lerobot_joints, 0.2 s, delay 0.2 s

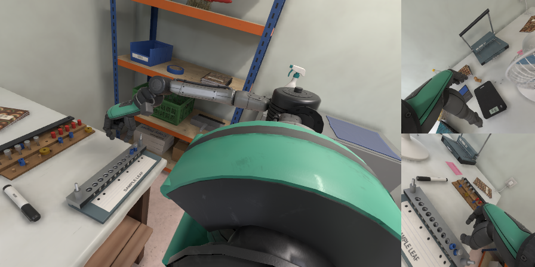R joints 96 106 -92 107 107 -44 -28, 447 -482 843, 5 2 -100, 94 34 5, 15, tips 15 26 124, 15 68 125, 7 44 72, -10 41 64, -22 40 57. L joints 103 54 -45 106 73 -108 41, 515 242 1133, 0 0 -100, -100 0 0, 96, tips 15 12 123, 21 -106 124, 4 -106 125, -13 -107 122, -28 -104 102. Torso joints 167. Base. Head -72 30. Camera 126 -86 1228, 15 -82 -55, -93 -31 21
{"right_j1.pos": 95.9, "right_j2.pos": 106.2, "right_j3.pos": -91.8, "right_j4.pos": 106.8, "right_j5.pos": 107.4, "right_j6.pos": -44.4, "right_j7.pos": -28.2, "right_grip.pos": 15, "right_thumb_x.pos": 14.7, "right_thumb_y.pos": 26.0, "right_thumb_z.pos": 124.3, "right_index_x.pos": 15.2, "right_index_y.pos": 67.7, "right_index_z.pos": 125.0, "right_middle_x.pos": 6.7, "right_middle_y.pos": 43.5, "right_middle_z.pos": 71.9, "right_ring_x.pos": -9.8, "right_ring_y.pos": 40.7, "right_ring_z.pos": 64.2, "right_little_x.pos": -21.8, "right_little_y.pos": 39.6, "right_little_z.pos": 57.1, "left_j1.pos": 103.1, "left_j2.pos": 53.6, "left_j3.pos": -45.1, "left_j4.pos": 106.2, "left_j5.pos": 72.7, "left_j6.pos": -108.1, "left_j7.pos": 41.4, "left_grip.pos": 100, "left_thumb_x.pos": 15.1, "left_thumb_y.pos": 12.0, "left_thumb_z.pos": 123.1, "left_index_x.pos": 21.1, "left_index_y.pos": -105.7, "left_index_z.pos": 124.2, "left_middle_x.pos": 4.0, "left_middle_y.pos": -106.2, "left_middle_z.pos": 125.3, "left_ring_x.pos": -12.5, "left_ring_y.pos": -106.9, "left_ring_z.pos": 121.5, "left_little_x.pos": -28.1, "left_little_y.pos": -104.4, "left_little_z.pos": 102.2, "t1.pos": 167.5, "forward.pos": 0.0, "left.pos": 0.0, "turn_left.pos": 0.0, "pan.pos": -71.9, "tilt.pos": 30.0}

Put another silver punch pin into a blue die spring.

{"right_j1.pos": 94.5, "right_j2.pos": 87.6, "right_j3.pos": -86.6, "right_j4.pos": 95.2, "right_j5.pos": 100.4, "right_j6.pos": -46.4, "right_j7.pos": -17.4, "right_grip.pos": 15, "right_thumb_x.pos": 14.6, "right_thumb_y.pos": 26.2, "right_thumb_z.pos": 124.3, "right_index_x.pos": 15.1, "right_index_y.pos": 67.5, "right_index_z.pos": 125.0, "right_middle_x.pos": 5.7, "right_middle_y.pos": 43.5, "right_middle_z.pos": 73.9, "right_ring_x.pos": -9.8, "right_ring_y.pos": 40.6, "right_ring_z.pos": 65.7, "right_little_x.pos": -21.8, "right_little_y.pos": 39.7, "right_little_z.pos": 59.1, "left_j1.pos": 103.1, "left_j2.pos": 53.6, "left_j3.pos": -45.1, "left_j4.pos": 106.2, "left_j5.pos": 72.7, "left_j6.pos": -108.1, "left_j7.pos": 41.4, "left_grip.pos": 100, "left_thumb_x.pos": 15.1, "left_thumb_y.pos": 12.0, "left_thumb_z.pos": 123.1, "left_index_x.pos": 21.1, "left_index_y.pos": -105.7, "left_index_z.pos": 124.2, "left_middle_x.pos": 4.0, "left_middle_y.pos": -106.2, "left_middle_z.pos": 125.3, "left_ring_x.pos": -12.5, "left_ring_y.pos": -106.9, "left_ring_z.pos": 121.5, "left_little_x.pos": -28.1, "left_little_y.pos": -104.4, "left_little_z.pos": 102.2, "t1.pos": 167.4, "forward.pos": 0.0, "left.pos": 0.0, "turn_left.pos": 0.0, "pan.pos": -71.9, "tilt.pos": 30.0}
